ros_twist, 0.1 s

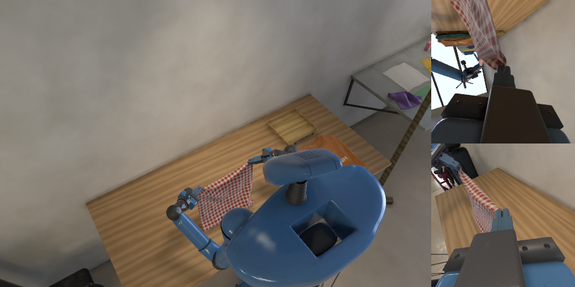R 509 -170 1135, 50 78 -37, 85 -52 5, 2. L 513 162 1135, 42 -83 -37, 89 32 32, 2. Base. Camera -433 598 2741, 55 -32 -77, -54 -84 -3

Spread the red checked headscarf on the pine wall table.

right_twist: {linear: {x: 0.121, y: 0.002, z: -0.069}, angular: {x: -0.15, y: 0.07, z: 0.01}}
right_gripper: {position: 0.004}
left_twist: {linear: {x: 0.119, y: -0.004, z: -0.073}, angular: {x: 0.17, y: 0.09, z: 0.07}}
left_gripper: {position: 0.005}
cmd_vel: {linear: {x: 0.000, y: 0.000}, angular: {z: 0.00}}
